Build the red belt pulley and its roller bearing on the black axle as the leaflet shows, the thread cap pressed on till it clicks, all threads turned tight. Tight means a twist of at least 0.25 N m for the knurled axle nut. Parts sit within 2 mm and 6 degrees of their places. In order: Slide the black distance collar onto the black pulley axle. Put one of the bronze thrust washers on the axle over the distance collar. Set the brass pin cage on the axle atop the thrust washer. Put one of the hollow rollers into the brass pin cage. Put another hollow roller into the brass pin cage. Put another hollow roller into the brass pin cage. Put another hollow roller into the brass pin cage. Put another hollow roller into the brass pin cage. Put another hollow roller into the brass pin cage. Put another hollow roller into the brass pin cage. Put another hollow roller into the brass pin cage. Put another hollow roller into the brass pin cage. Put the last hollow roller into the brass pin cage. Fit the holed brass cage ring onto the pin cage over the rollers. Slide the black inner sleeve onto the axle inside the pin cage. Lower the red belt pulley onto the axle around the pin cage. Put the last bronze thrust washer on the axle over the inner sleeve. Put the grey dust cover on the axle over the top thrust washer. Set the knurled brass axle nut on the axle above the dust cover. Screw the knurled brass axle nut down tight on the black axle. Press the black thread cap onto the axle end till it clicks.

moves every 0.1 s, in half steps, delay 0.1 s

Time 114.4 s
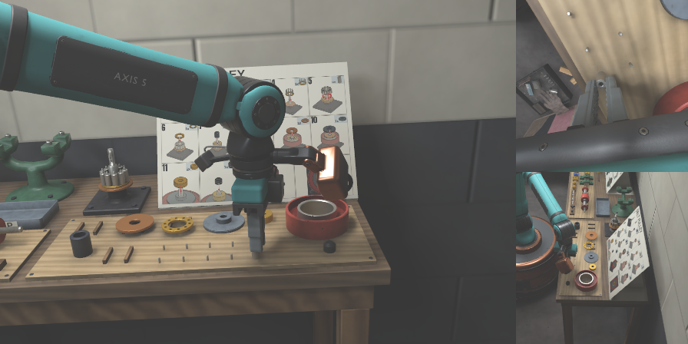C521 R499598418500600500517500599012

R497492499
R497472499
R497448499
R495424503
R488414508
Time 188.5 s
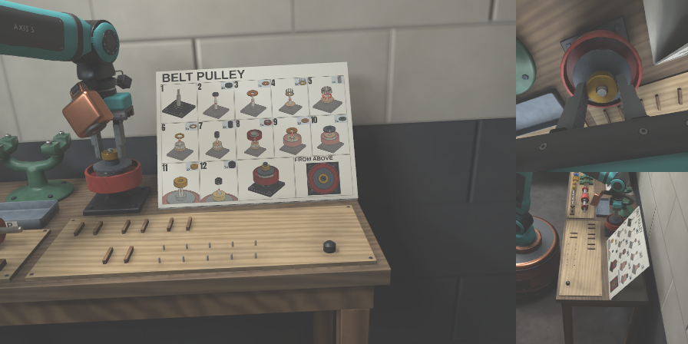C521 R422578484500600500599500488037

R500496496500454500510
R501496497500408500508
R501496497500368500500
R501498497500356500500
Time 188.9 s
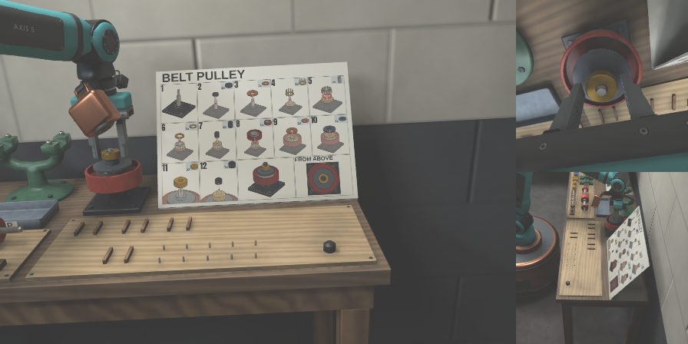C521 R422578484500600500600500507046

R501498497502354499500
R500498496502354499500
R499498498502354499500
R499498498500360500500
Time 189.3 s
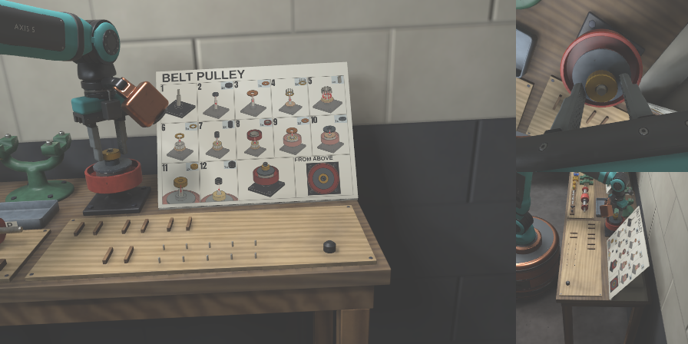C521 R422578484500600500563500578045

R499498498500400500500
R501496497500450500460
R500496496502518499460
R500496496502568499462
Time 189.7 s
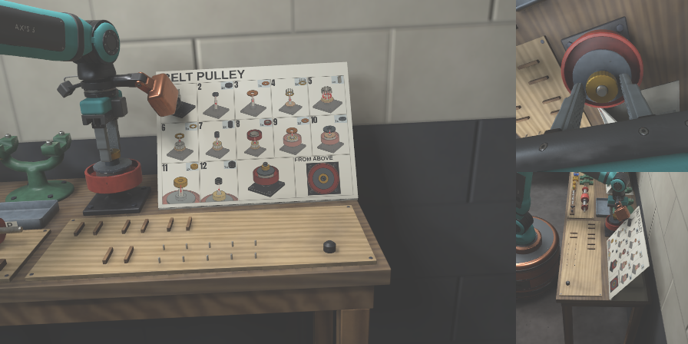C521 R422578484500600499505501600038

R500496496502602499500
R500496496502616499500
R500496496502620499500
R500496496500620500500
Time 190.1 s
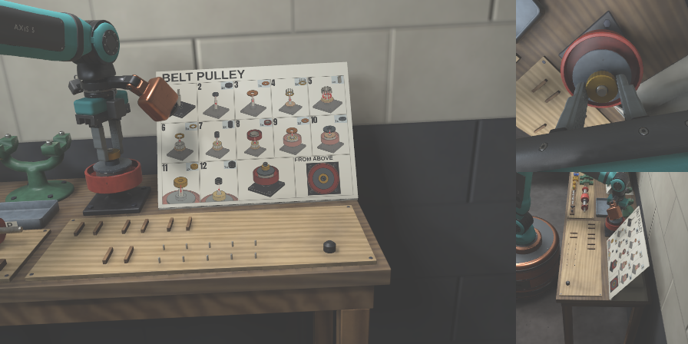C521 R422578484500600500555500584037

R501496497500618500500
R501496497500618500500
R501496497500618500500
R501496497500614500500
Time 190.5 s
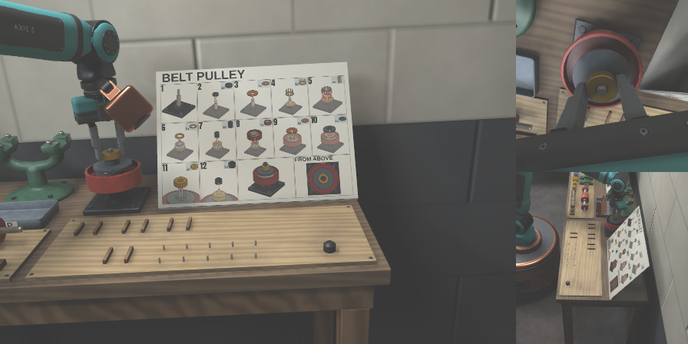C521 R422578484500600500595500532037

R501496497500582500500
R501496497500538500510
R501496497500470500508
R501496497500412500500
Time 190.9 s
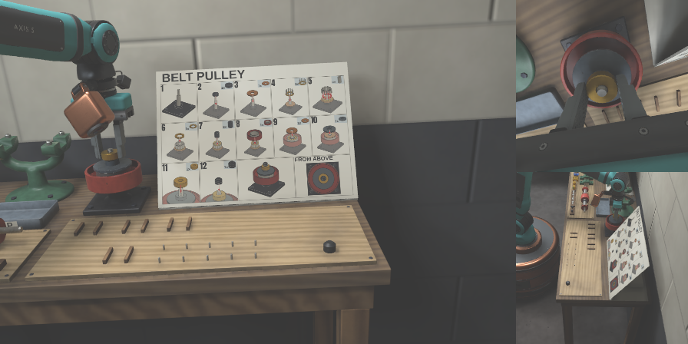C521 R422578484500600500599500490037

R501496497500372500500
R501498497500356500500
R501496497502354499500
R498498496502352499500
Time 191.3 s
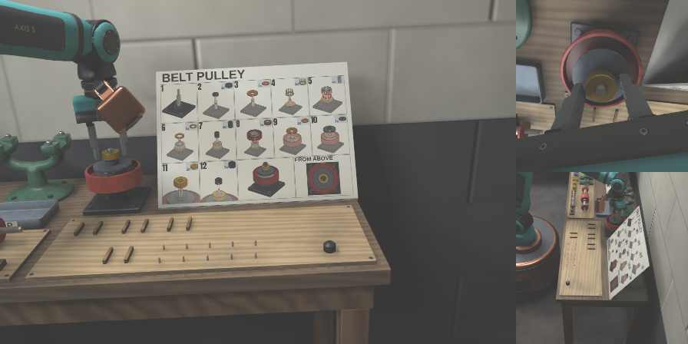C521 R422578484500600500589500545045

R498496496502352499500
R498498496500360500500
R501498497500400500500
R501498497500452500460
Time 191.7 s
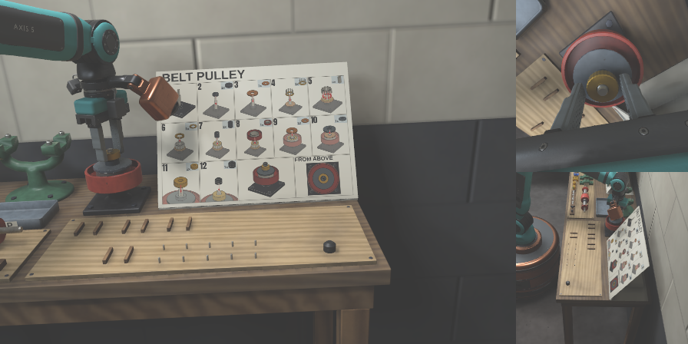C521 R422578484500600500518500598045

R501496497502518499460
R500496496502568499462
R500496496502602499500
R500496496502616499500
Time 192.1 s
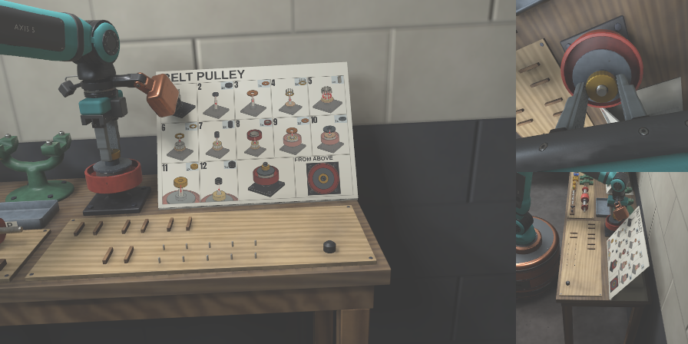C521 R422578484500600500518500598038

R500496496500620500500
R500496496500620500500
R501496497500620500500
R501496497500620500500
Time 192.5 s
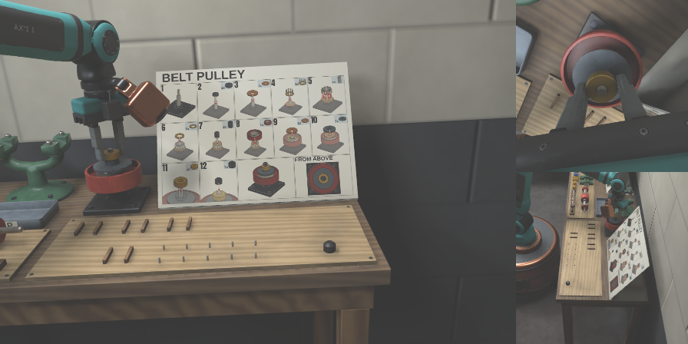C521 R422578484500600500579500561037

R501496497500618500500
R501496497500612500500
R501496497500580500500
R501496497500538500510
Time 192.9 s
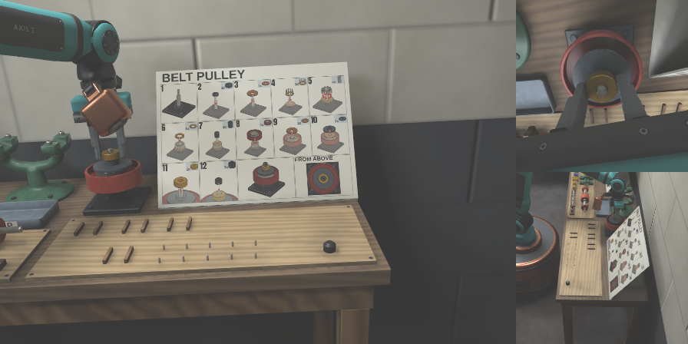C521 R422578484500600500600500500037

R501496497500470500508
R501496497500412500500
R501496497500372500500
R501496497500358500500
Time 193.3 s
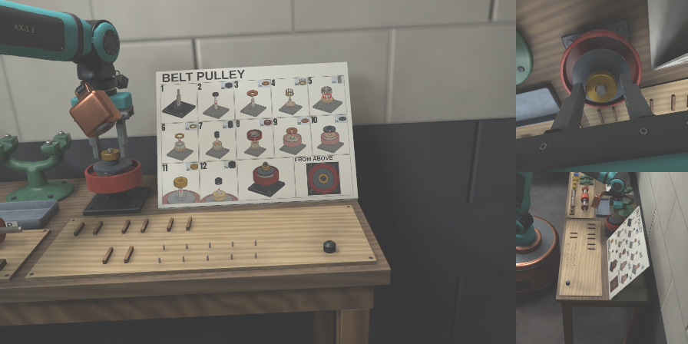C521 R422578484500600500600500507045

R501496497502354499500
R499498498502354499500
R498498496502352499500
R498498496502360499500
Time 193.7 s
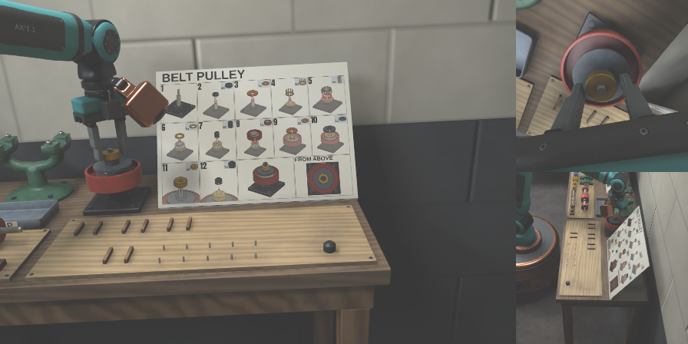C521 R423578484500600500563500577045

R500496496500398500500
R501496497500450500460
R501496497500518500460
R500498496500570500462
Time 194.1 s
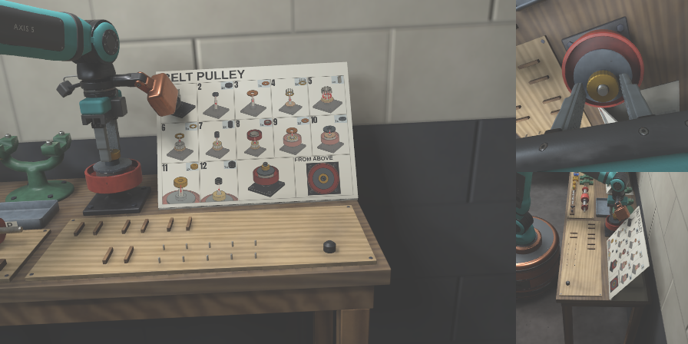C521 R422578484500600500505500600038

R500498496502604499500
R500498496500616500500
R500498496500620500500
R500498496500618500500
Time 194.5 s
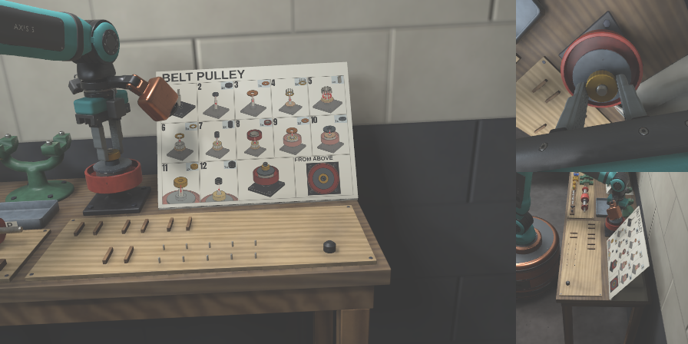C521 R422578484500600500548500588037

R501498497500618500500
R501498497500618500500
R501498497500620500500
R501498497500614500500
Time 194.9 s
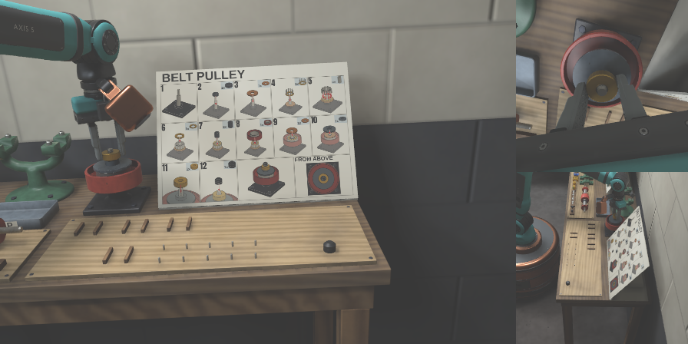C521 R422578484500600500592500540037

R501496497500582500500
hold
hold
hold
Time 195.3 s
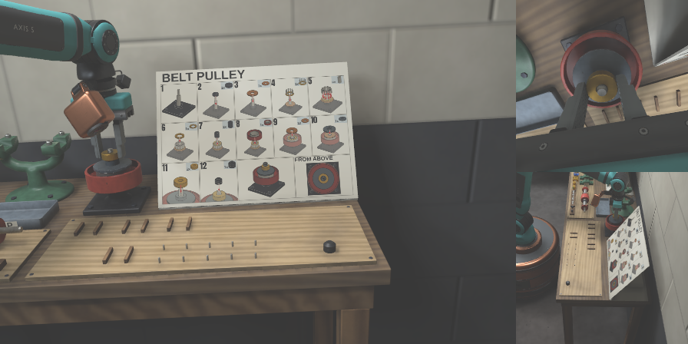C521 R422578484500600500599500489037

hold
R501496497500454500510
R501496497500408500508
R501498497500368500500
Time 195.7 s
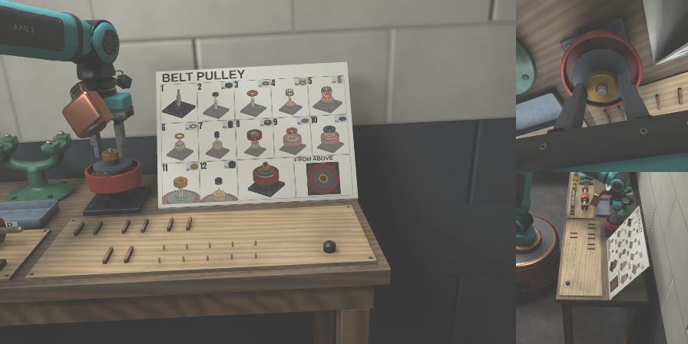C521 R422578484500600500600500492047

R501498497500356500500
R501498497502354499500
R498496496502354499500
R498496496502354499500
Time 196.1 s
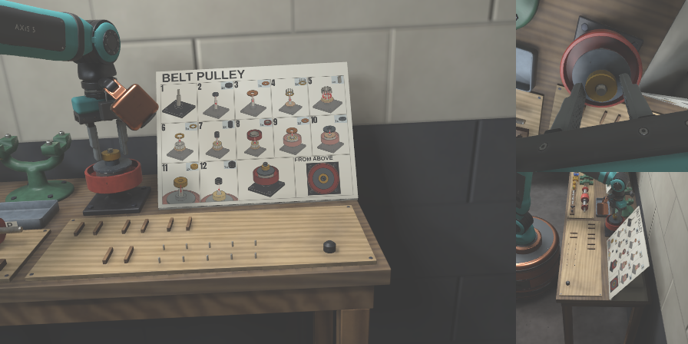C521 R423578484500600500571500571045

R498496496502360499500
R501498497500398500500
R501498497500450500460
R501498497500518500460
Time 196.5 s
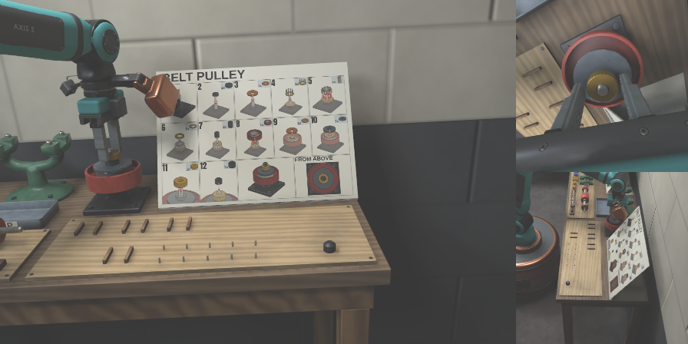C521 R422578484500600500511500599045

R501498497502570499460
R500498496502602499490
R500496496500616500490
R500496496500620500490
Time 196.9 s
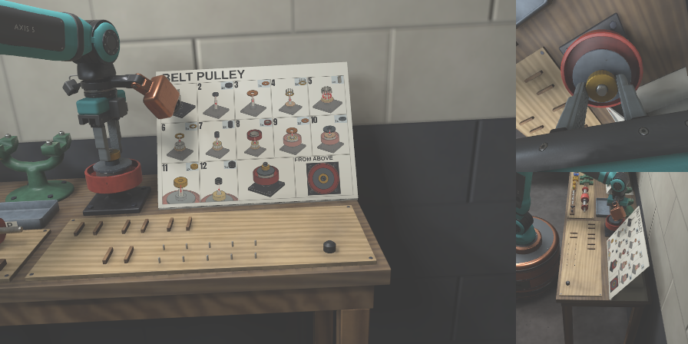C521 R422578484500600500532500595037

R500496496500620500500
R501496497500618500500
R501496497500618500500
R501496497500618500500
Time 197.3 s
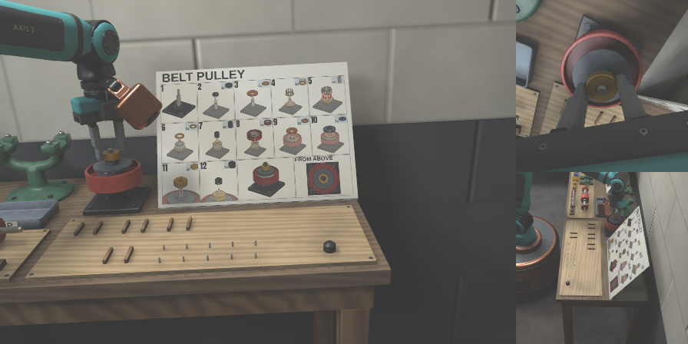C521 R422578484500600500584500554037

R501496497500612500500
R501496497500582500500
R501496497500538500510
R501496497500470500508
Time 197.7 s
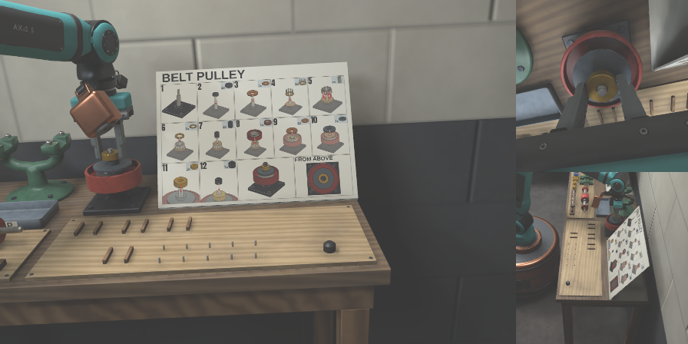C521 R422578484500600500600500495037

R501496497500412500500
R501498497500372500500
R501498497500356500500
R501498497500354500500
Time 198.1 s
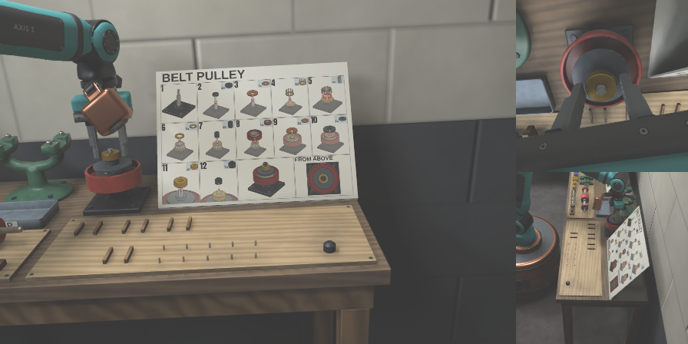C521 R422578484500600500597500526045

R499496498502354499500
R498496496502354499500
R498496496502360499500
R500498496502398499500
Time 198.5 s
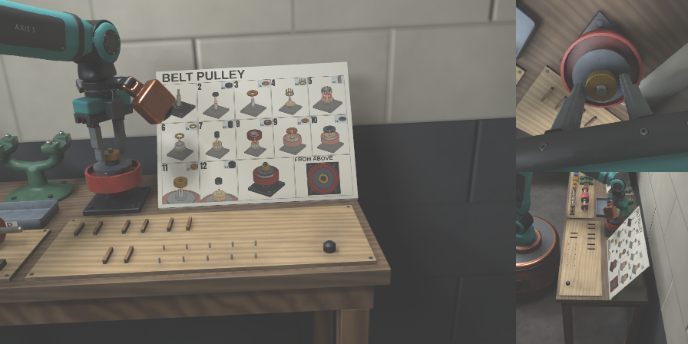C521 R422578484500600500546500589045

R501498497500450500460
R501498497500518500460
R501496497500570500462
R500496496500602500500
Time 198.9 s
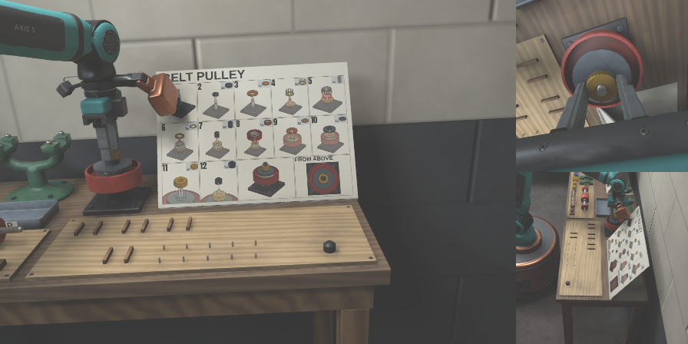C521 R422578484500600500507500600037

R500496496500616500500
R500496496500618500500
R500496496500620500500
R501496497500618500500
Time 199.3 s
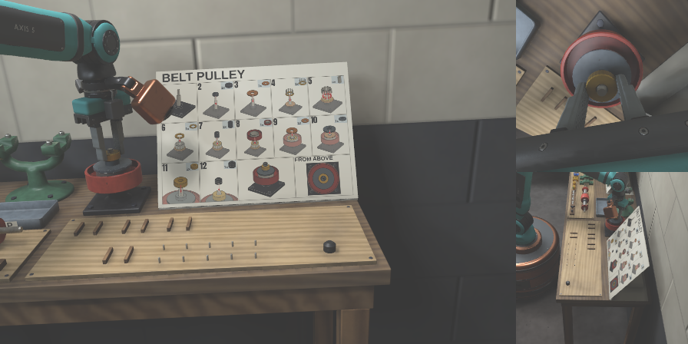C521 R422578484500600500562500579037

R501496497500618500500
R501496497499618498500
R501496497499612498500
R501496497500582500500
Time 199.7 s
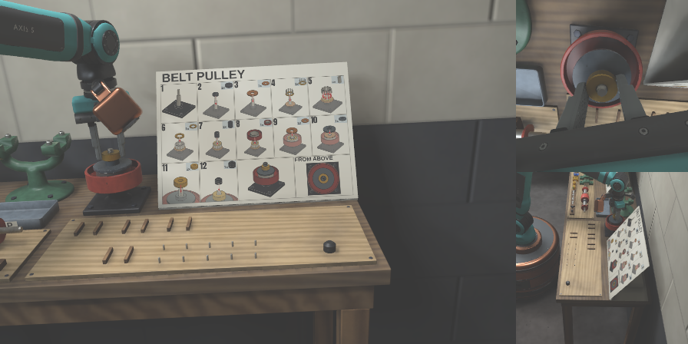C521 R422578484500600500597500524037

R501496497500538500510
R501496497500470500509
R501496497500412500500
R501498497500372500500
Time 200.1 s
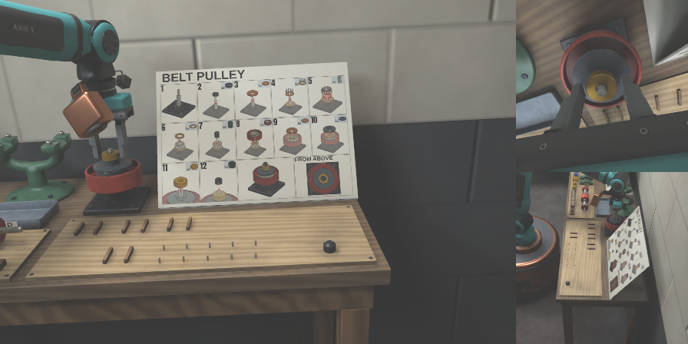C521 R422578484500600500600500499046

R501498497500356500500
R501496497500352500500
R499496498502352499500
R498496496502354499500
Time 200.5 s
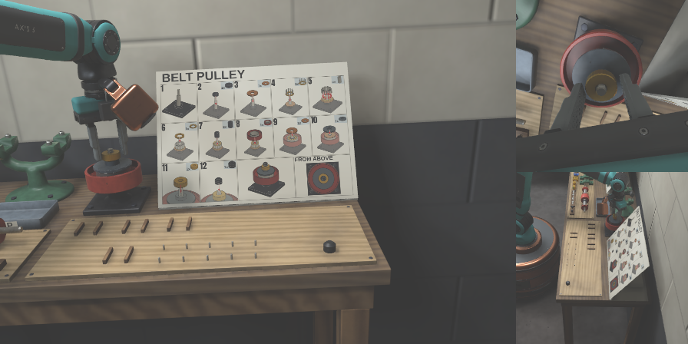C521 R423578484500600500578500563046

R498498496502362499500
R500498496502400499500
R501498497502450499460
R501498497500516500460
